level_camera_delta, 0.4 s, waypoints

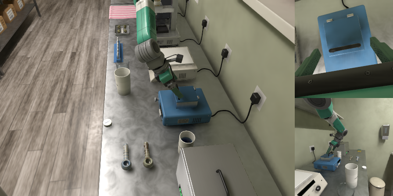R 127 601 705, 57 82 6, 10 0 -99, 110. Camera 771, 0 69 72, 100 0 0

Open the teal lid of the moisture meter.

R507525502500500500500
